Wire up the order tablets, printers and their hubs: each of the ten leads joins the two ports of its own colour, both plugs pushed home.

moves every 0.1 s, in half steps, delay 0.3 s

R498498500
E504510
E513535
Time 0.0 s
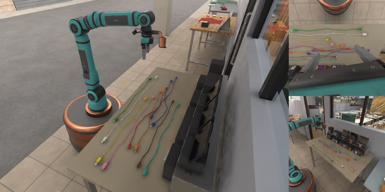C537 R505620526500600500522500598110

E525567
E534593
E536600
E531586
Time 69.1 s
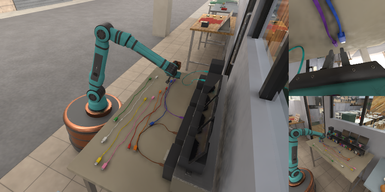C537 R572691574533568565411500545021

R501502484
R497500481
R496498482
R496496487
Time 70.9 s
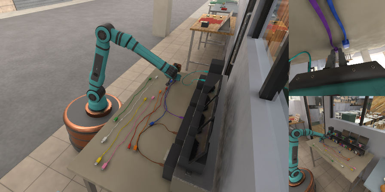C537 R572693570534568565411500546011

R495430428499544498500
R495436425499546498500
R496436426499546499500
R495436425500546500500
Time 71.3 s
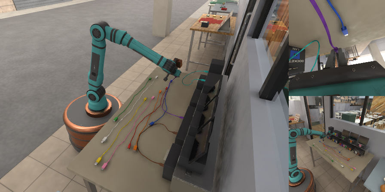C537 R571679562545568558421499561011

R497434426500546500500
R495436425498546499500
R495434426498546499500
R494436426498546499500
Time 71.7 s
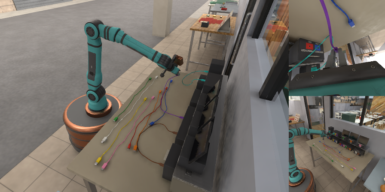C537 R571668548559568544441499581011

R496436426498546499500
R498438425498548499500
R501444423500548500500
R506450422500546500500
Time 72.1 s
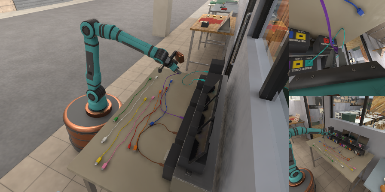C537 R570655533570568523470499595011

R512462419498546500500
R519472417498546500500
R525482416498546500500
R533488413498546500500
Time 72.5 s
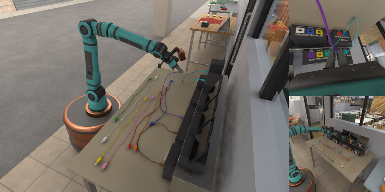C537 R570647521573568505495499600011

R543496412498544500500
R556498413498540500500
R561500425498530501500
R557500447498518501500
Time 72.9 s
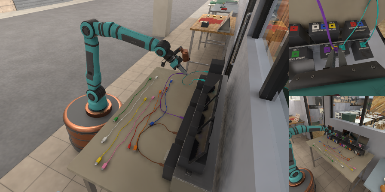C537 R575643503571568482526499597011

R540498470
R519496489
hold
hold
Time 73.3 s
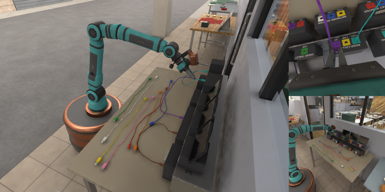C537 R586643491566569470542500591011

R499498503
hold
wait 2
R506508499499502498500
R514524496498502496500
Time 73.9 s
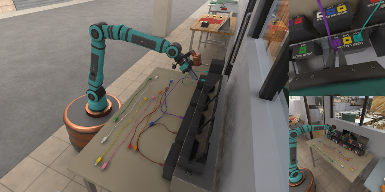C537 R587643490566568469542500591011

R517546494
R515558495
R514554496499500498500
R514542496
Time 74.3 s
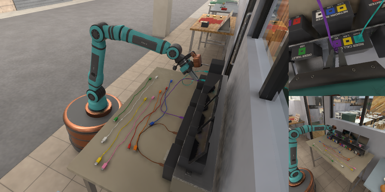C537 R590647489567567468543500590011

R514522493
R514508493
R518500491
R521498492
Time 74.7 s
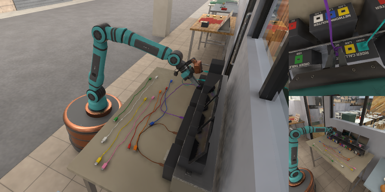C537 R592655488567567468543500590011

R524498491
R522496490
R520494491
R518496491
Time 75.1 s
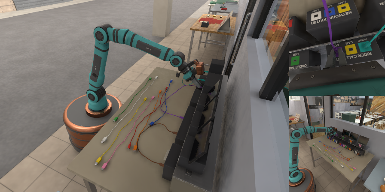C537 R596656486567567468543500590011

hold
hold
R502498499
R496498502
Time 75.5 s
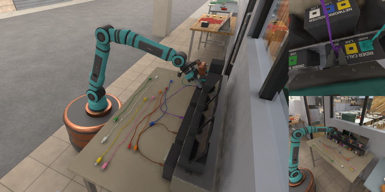C537 R598656485566568469543500590011

R495498503
hold
hold
hold
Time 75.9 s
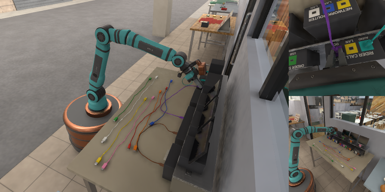C537 R598656485567567468543500590011

hold
hold
hold
R496498502500500500516
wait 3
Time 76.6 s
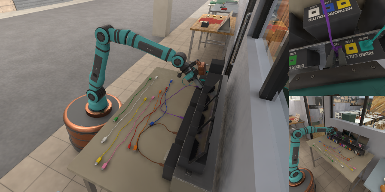C537 R597656485567567468543500590025

R490488507
R477474513
R450458526500496500500
R422450537500488500500
R398456547500476500500
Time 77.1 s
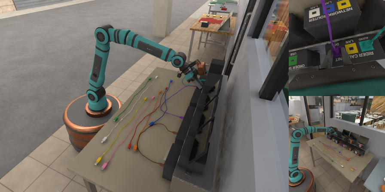C537 R597656486567567468543500590027

R386474554501464502500
R388492559501456502500
R400504562501454502500
R418510566500454500500
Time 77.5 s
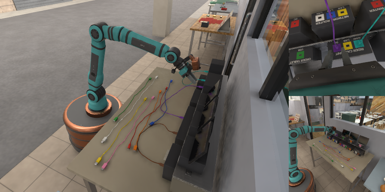C537 R583648492570567474534500594027

R440516572502452500500
R460522575502452500500
R476530577502452502500
R489532580500452502500
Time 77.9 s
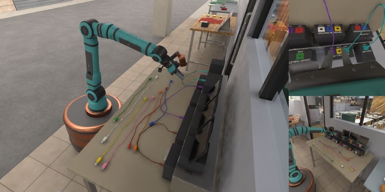C537 R566649504574567494507501600027

R495534582500452502500
R497534583500452500500
R497536582502452501500
R497536582502452501500
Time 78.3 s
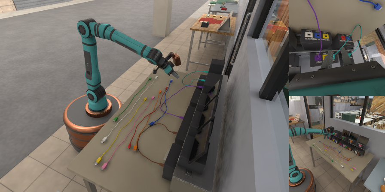C537 R562654517572567516478500598027

R498534582501452503500
R498534582499452502500
R496534582500452500500
R496536581500452500500
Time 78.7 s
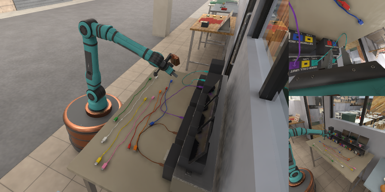C537 R561660530566567534454500589027

R497536581502452501500
R497536581501454501500
R497534578501454501500
R495528569500460500500
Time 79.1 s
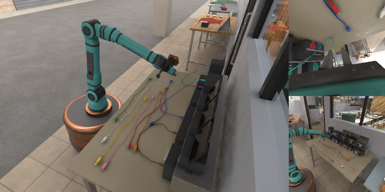C537 R561667546552568552428501569027

R497522553499468503500
R497512534501480502500
R498506517501490502500
R499500507500496500500
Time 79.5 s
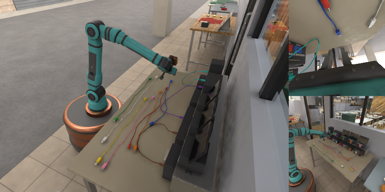C537 R560673559536568564412501548027

hold
hold
hold
hold
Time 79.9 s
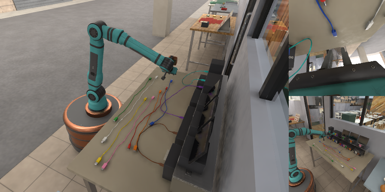C537 R560675562531568566409500542027

hold
R502518508500498500500
R504542518500496500500
R507574525500494500500
R508590527
R506586519500496500500
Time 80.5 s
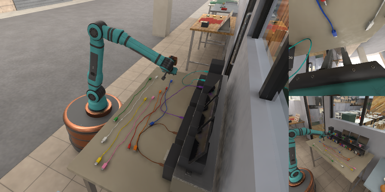C537 R561678563530568567409500541027

R503566512
R500534504
R499514503
hold
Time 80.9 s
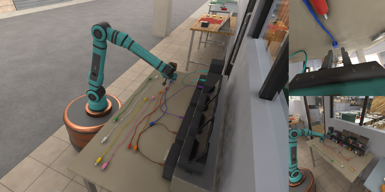C537 R562691567528568567408500539027

R498498501
hold
R498498501500500500473
hold
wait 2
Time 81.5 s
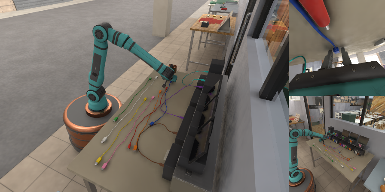C537 R562695567528568568408500539027

R498494501500502500500
R498484501500508500500
R498470501500516500500
R498454501499528498500
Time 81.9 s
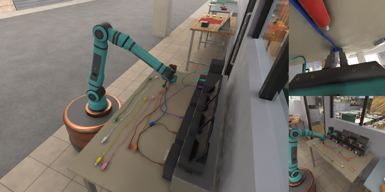C537 R562695567528568568408500539015

R500440500499538498500
R499428498499546498500
R499426498500548500500
R499428498500548500500
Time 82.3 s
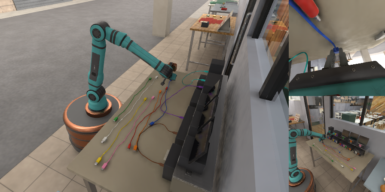C537 R562690567536568564413500549015

R502430499500548500500
R509436497499548499500
R515444492499548499500
R525456487500546497500
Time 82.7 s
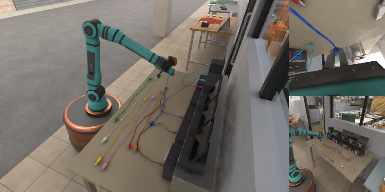C537 R562677567553568551431500572015

R531466482501546498500
R537474479500548500500
R538476480500548500500
R540478479498548499500
